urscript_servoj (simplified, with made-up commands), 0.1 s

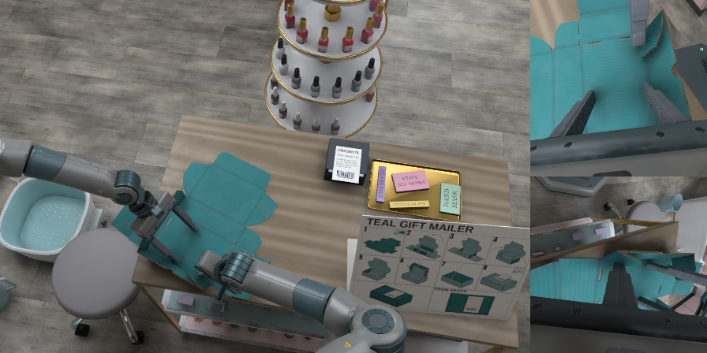R joints 76 36 -109 117 -116 42 -88, 480 -27 30, 5 50 -87, 7 86 50, 0. L joints 83 35 -118 102 -81 33 -40, 540 66 19, -5 -52 -85, -100 10 0, 90. Torso joints 758. Base. Camera 192 -352 1339, 42 20 -88, 40 -92 -1
right: servoj([1.3260, 0.6342, -1.9100, 2.0453, -2.0185, 0.7260, -1.5274])
right: rq_move(255)
left: servoj([1.4513, 0.6155, -2.0608, 1.7786, -1.4124, 0.5792, -0.6989])
left: rq_move(76)
set_torso([0.758])
set_base([0.000, 0.000, 0.0000])

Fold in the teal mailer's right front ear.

right: servoj([1.3178, 0.6299, -1.9053, 2.0547, -2.0355, 0.7324, -1.5084])
left: servoj([1.4269, 0.5975, -2.0704, 1.7519, -1.4250, 0.5678, -0.7005])
left: rq_move(75)
set_torso([0.756])
set_base([0.000, 0.000, -0.0001])
